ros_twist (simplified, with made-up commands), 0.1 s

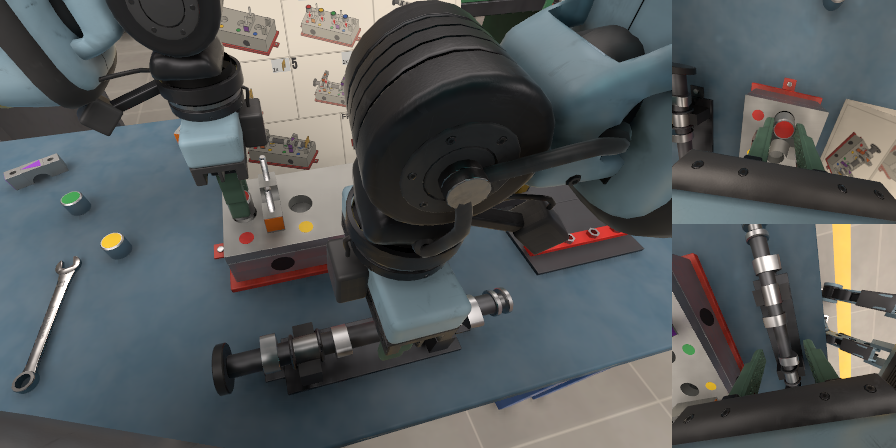R 340 -13 944, 0 0 -100, -93 -37 0, 54. L 461 161 952, -1 1 -100, 93 35 0, 29. Base. Head 8 51. Camera 212 10 1231, 62 8 -78, 13 -99 0

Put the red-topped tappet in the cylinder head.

right_twist: {linear: {x: 0.000, y: 0.000, z: 0.000}, angular: {x: 0.00, y: 0.00, z: 0.00}}
right_gripper: {position: 0.054}
left_twist: {linear: {x: 0.000, y: 0.007, z: -0.057}, angular: {x: 0.00, y: 0.00, z: 0.00}}
left_gripper: {position: 0.000}
cmd_vel: {linear: {x: 0.000, y: 0.000}, angular: {z: 0.00}}
head: {pan: 0.00, tilt: 0.00}
